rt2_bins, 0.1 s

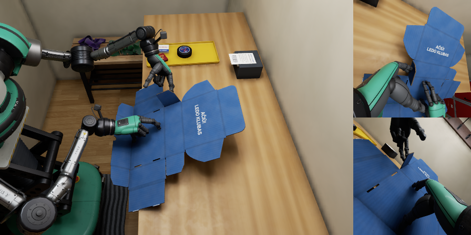R 549 -3 890, 56 1 -83, 82 19 55, 96, tips 16 -15 120, 24 106 124, 5 104 126, -10 40 66, -22 39 60. L 604 113 1005, -25 -84 -47, -76 -13 63, 96, tips 15 12 123, 24 -105 124, 6 -106 125, -10 -40 66, -22 -39 60. Base. Camera 635 -650 1775, 3 63 -78, 100 -5 0

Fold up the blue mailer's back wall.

0 128 128 128 128 128 128 0 128 128 128 128 128 128 128 129 128 128 128 128 128 128 128 135 124 119 128 128 128 0 128 128 128 128 129 129 128 128 128 128 128 128 128 128 128 128 128 128
